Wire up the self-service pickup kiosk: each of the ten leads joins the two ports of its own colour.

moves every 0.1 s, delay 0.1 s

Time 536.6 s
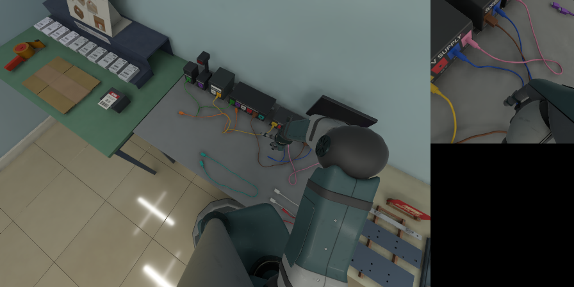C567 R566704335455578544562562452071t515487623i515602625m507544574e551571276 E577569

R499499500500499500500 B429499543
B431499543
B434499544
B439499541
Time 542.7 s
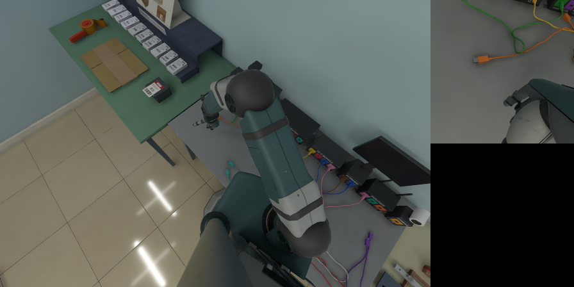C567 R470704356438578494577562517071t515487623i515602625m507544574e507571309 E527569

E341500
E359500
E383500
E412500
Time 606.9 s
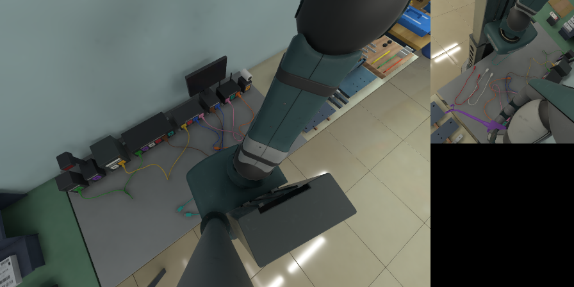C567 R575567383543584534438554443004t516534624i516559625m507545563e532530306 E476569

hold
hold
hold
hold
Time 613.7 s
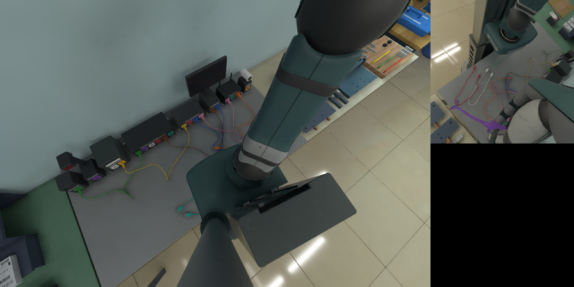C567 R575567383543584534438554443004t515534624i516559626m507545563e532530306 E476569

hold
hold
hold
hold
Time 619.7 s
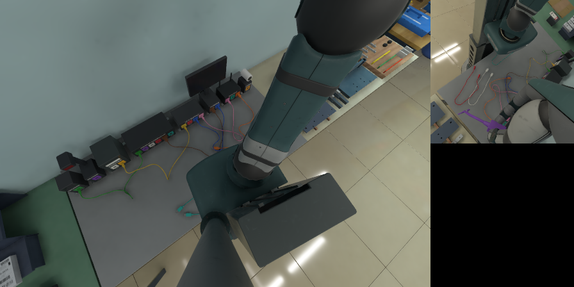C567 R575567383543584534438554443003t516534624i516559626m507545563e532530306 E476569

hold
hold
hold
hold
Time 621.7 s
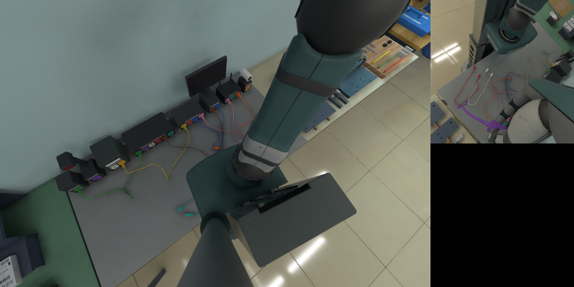C567 R575567383543584534438554443003t516534624i516559626m507545563e532530306 E476569

hold
hold
Rt500518494i504479492
hold
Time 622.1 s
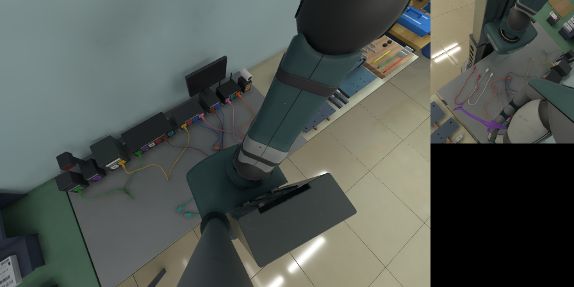C567 R575567383543584534438554443003t516534624i516559626m507545563e532530306 E476569

hold
hold
Rt504519493i501481492
hold
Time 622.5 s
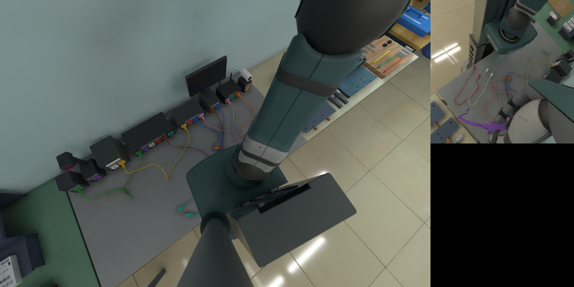C567 R575567383543584534438554443003t512534624i518558626m507545563e532530306 E476569

hold
hold
Rt506519493
hold
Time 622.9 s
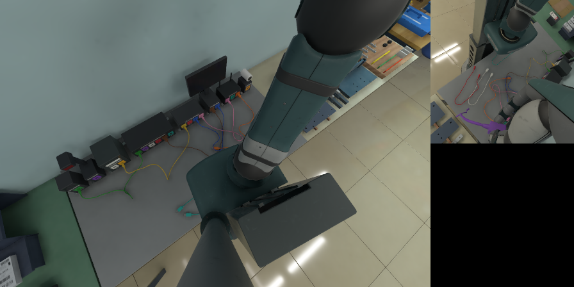C567 R575567383543584534438554443003t513534624i517558626m507545563e532530306 E476569

hold
hold
hold
hold
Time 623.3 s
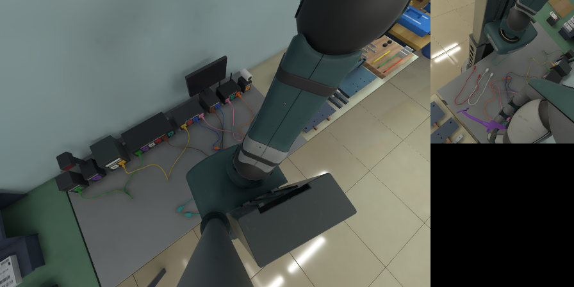C567 R575567383543584534438554443003t516534624i517559626m507545563e532530306 E476569

hold
hold
hold
hold
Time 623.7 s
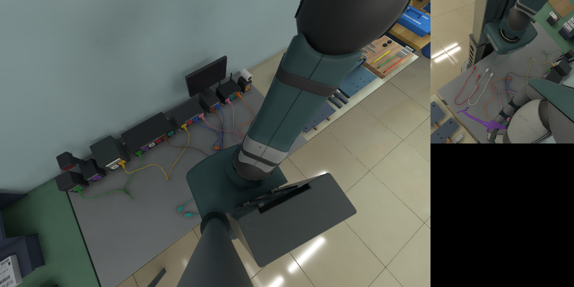C567 R575567383543584534438554443003t516534624i517559626m507545563e532530306 E476569

hold
hold
hold
hold
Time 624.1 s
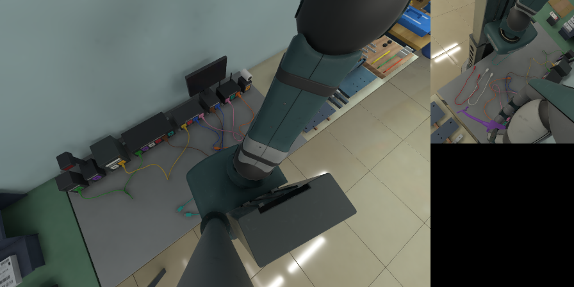C567 R575567383543584534438554443003t516534624i517559626m507545563e532530306 E476569

R484500503500497500500t502518494i502482493
R467500506500495499500t502516494i502483493
R452500509501493499500t502515495i502484494
R446500509501491499500i502485494
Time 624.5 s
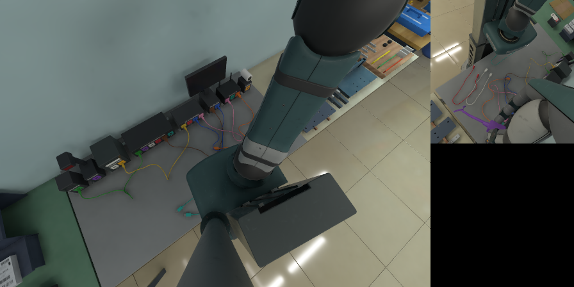C567 R570567384542584535440554442004t516534624i517559626m507545563e529529305 E476569

R444500509501490499500t502514496
R444500508500490500500i501486495
R443500506500490500500
R442500502501490500500t501514496i502487496
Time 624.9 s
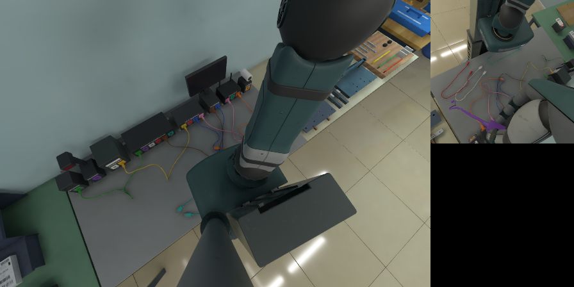C567 R545567389537583542449556435004t517533624i516559626m507545563e525528302 E476569

R443500497501491500500
R443500492501490500500
R445500487501490500500
R449500484501490500500
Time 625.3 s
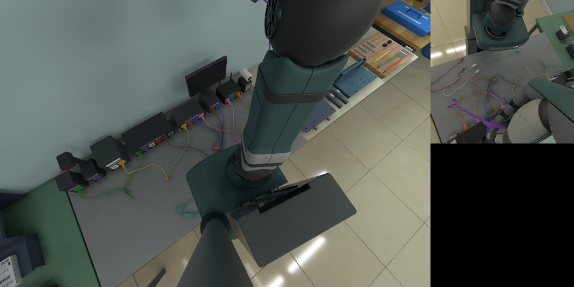C567 R524567389533582546457557430004t517534624i516559626m507545563e521528299 E476569

R465500487501493500500
R481500493
R486500494500497500500
R479500490500495500500t500508497i501490496
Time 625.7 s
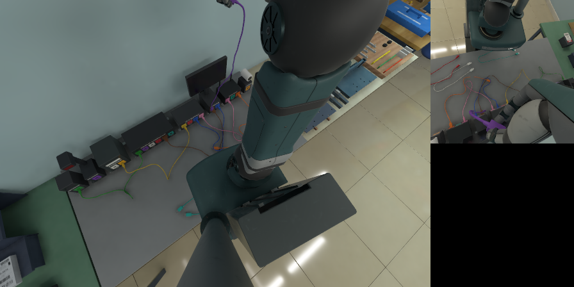C567 R505567383527582551466558426004t517534624i516559626m507545563e520527296 E476569

R464500481500492500500t499505498i500493498
R454500475501491500500m500499501
R450500472501490500500t500508498i501493498
R451500471501489500500t500509497i501491497
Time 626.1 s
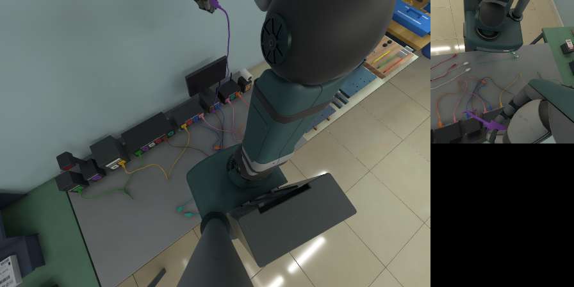C567 R492567377522581554473558423005t516533624i516560626m507545563e519527292 E476569

R452500470501488501500t501510497i502489496m500500499
R454500470501489501500t500511497i502488496
R468500478500493500500t500513496i502487496
R482500487500496500500
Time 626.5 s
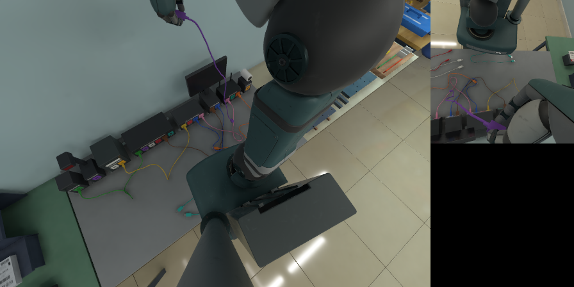C567 R471567364513581558485559421004t516533624i516559626m507545563e519527289 E476569

R486501490500496500500
R482500486500495501500t501509497i502490497
R471500475501493501500t500506498i501494498
R463500465501491501500m499500501
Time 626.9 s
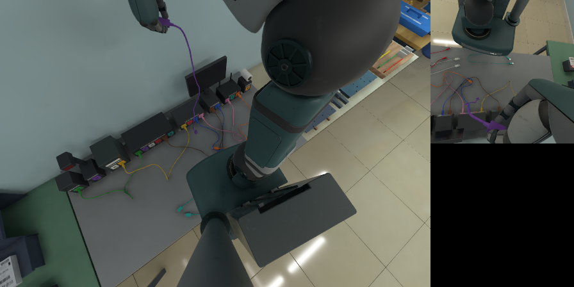C567 R463567359509581559490559420004t516533624i516559626m507545563e518527289 E476569

R461500458500490501500i501493498
R463500455500489501500t500508498i501491497
R466500453500489501500t500509498i501490497
R470500455500490501500t501511497i502489496m500500499
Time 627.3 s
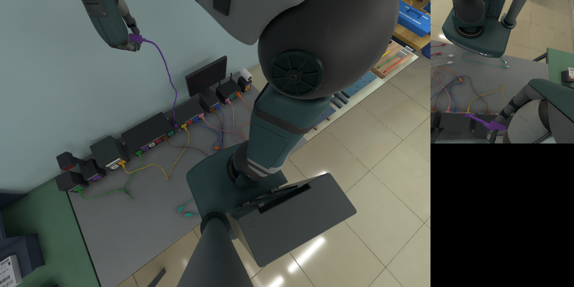C567 R448567343501580560500560420004t516533624i516559626m506545564e518527288 E476569

R481500470500493501500t501512496i502488496
R491500485t500513496i502486496
R493500486500497501500i502487496
R489500475500495501500t500509498i502490497
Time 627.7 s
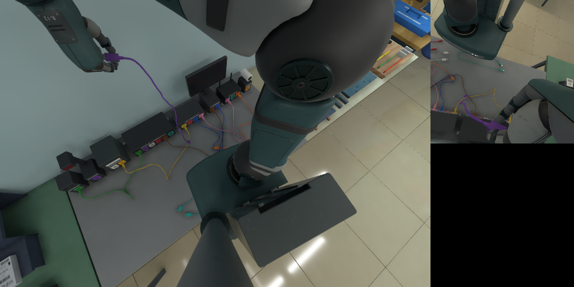C567 R439567330494580560507560421004t516533624i516559626m506545563e517527287 E476569

R485500459500492501500t500505499i501494498
R483500449500490501500m500500501
R486500445500490501500t501508498i501493498
R489500444500490501500t501509497i501491497
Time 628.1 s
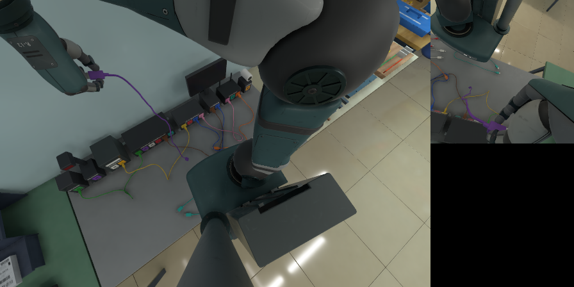C567 R434567318488579560513561422005t515532624i516559626m506545563e517527286 E476569

R494501446500490501500t501511497i502490497
R497501451500491501500t501511496i502488496m500500499
R500500469t501512496i502487495
R501500485500497500500t501513496i502486495
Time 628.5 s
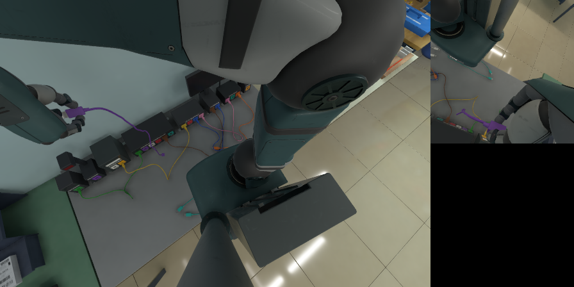C567 R429567293478579557524561424004t515533624i516559626m506545563e518527285 E476569

R501503481500496500500t501511497i502489496
R501508466499494501500t500507498i501493498m500501500
R502519457499493502500t500506498i500494498m500500501
R503532458499492502500t501507498i501493498
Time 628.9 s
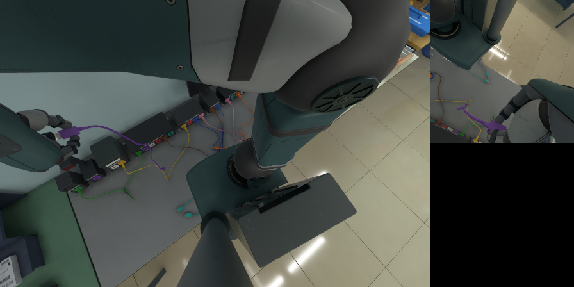C567 R429569283474579555528561426004t515533624i516559626m506545563e518527284 E476569

R503545469499494503500t501509498i502491498
R502549481499496503500t501510497i502490497
R502534491t501511497i502488496m500501499
R501513496t501512496i502486495
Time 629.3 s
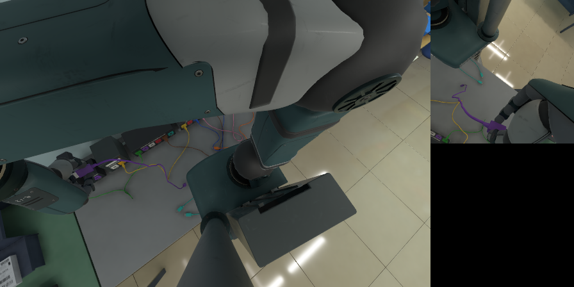C567 R430585270467579552532561428004t516533624i516559626m506544563e521527285 E476569

Rt501513496
Rt501509497i501491497
Rt500506498i500494498
Rm500499501
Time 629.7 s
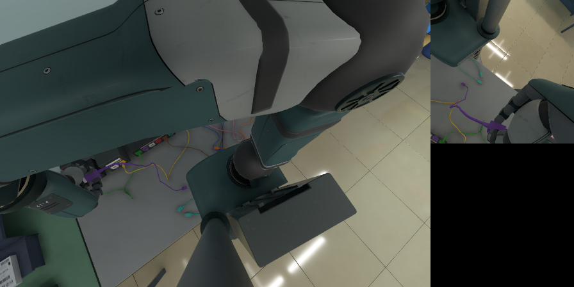C567 R430589269466579552532561428004t516533624i516559626m506545562e521527285 E476569

Rt500506499m500499502
hold
hold
hold
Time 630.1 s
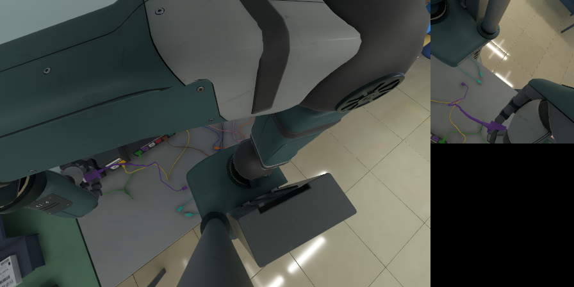C567 R430588269466579552532561428005t515532624i516559626m506544564e521527285 E476569

hold
R500505500
R500510500
R500517500500500501500
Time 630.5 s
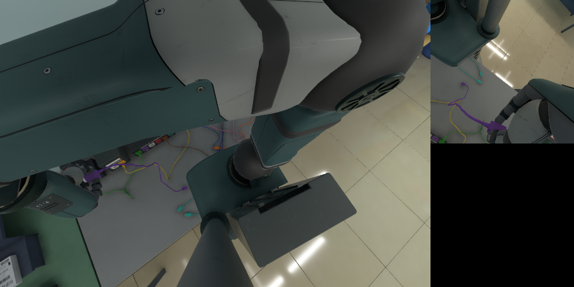C567 R430589269466579552532561428005t515533624i516559626m506544564e521527285 E476569

R500524501499501502500
R499538501499502503500
R498550501499504504500t500507498i501493498m500500501
R496558500498506504500t500509497i501492497m500501500
